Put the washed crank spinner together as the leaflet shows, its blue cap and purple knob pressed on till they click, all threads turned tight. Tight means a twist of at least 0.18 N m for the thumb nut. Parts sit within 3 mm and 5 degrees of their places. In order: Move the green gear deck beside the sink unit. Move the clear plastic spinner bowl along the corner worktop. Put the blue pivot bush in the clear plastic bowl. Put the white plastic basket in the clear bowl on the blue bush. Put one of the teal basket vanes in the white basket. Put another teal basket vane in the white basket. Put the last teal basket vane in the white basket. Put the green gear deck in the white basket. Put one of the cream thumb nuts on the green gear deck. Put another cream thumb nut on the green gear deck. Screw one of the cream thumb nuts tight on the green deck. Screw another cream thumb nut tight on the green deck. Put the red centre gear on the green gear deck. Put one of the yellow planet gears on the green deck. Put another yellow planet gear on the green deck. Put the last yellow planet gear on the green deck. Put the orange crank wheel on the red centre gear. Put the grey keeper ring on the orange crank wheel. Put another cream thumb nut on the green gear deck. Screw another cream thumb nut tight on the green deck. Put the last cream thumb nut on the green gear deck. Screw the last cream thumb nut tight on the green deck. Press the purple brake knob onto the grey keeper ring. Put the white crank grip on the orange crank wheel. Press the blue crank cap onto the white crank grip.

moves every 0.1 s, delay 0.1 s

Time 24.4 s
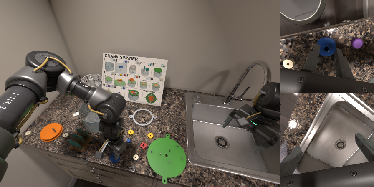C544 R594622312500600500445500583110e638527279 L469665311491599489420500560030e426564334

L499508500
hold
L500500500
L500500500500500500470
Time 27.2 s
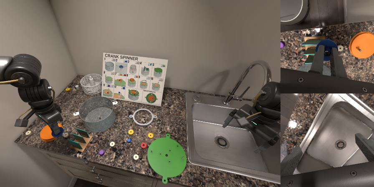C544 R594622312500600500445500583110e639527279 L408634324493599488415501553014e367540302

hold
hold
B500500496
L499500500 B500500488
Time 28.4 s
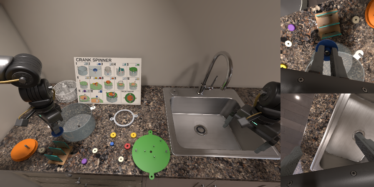C544 R594622312500600500445500583110e639527278 L408634324493599488415500553014e367540302

L501499500 B500500427
B500500423
B500500421
B500500419
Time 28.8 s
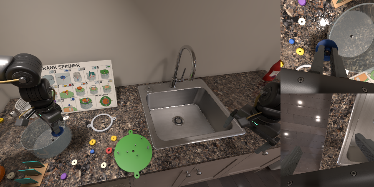C544 R595622312500600500445500584110e639527278 L408634324493599488415500553014e367540302

B500500418
B500500417
B500500418
B500500420
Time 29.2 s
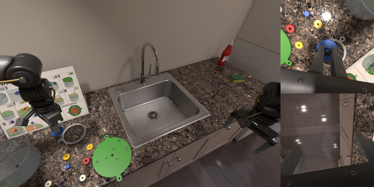C544 R595622312500600500445500584110e639527278 L408634324493599488415500553014e367540302

B500500422
B500500425
B500500430
B500500434
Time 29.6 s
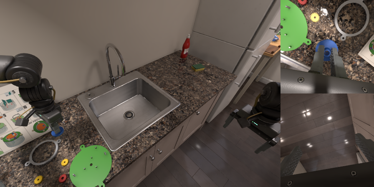C544 R595622312500600500445500584110e638527278 L408634324493599488415500553014e367540302

B500500439
B500500446
R499500500 B500500453
L499500499 B500500460
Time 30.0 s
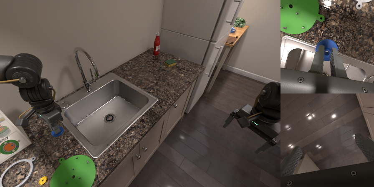C544 R594622312500600500445500584110e638527278 L408634324493599488415500553014e367540302

B500500468
B500500475
L499500500 B500500484
R499500501500499500500 L498500499 B500500493
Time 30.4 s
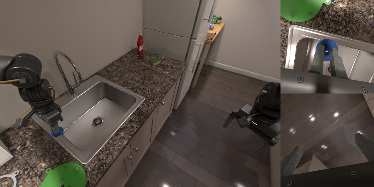C544 R594622312500600500445500584110e638527278 L408634324493599488415500553014e367540302

B496500498
B487500500
B475500501
L500498496 B464500501
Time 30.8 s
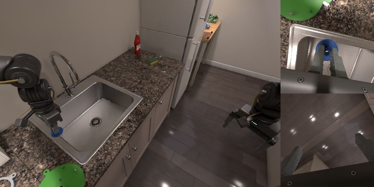C544 R594622312500600499445500583110e638527277 L407634323493599487415500553014e367540300

B454500500
B446500500
B440500500
B436500500
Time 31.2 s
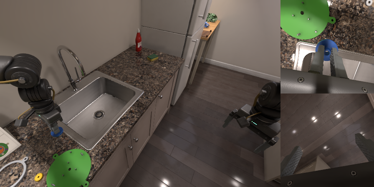C544 R594622312500600500445500583110e638527279 L408634324493599488415500553014e367540302

B435500500
B437500500
B440500500
R500500501 B444500500
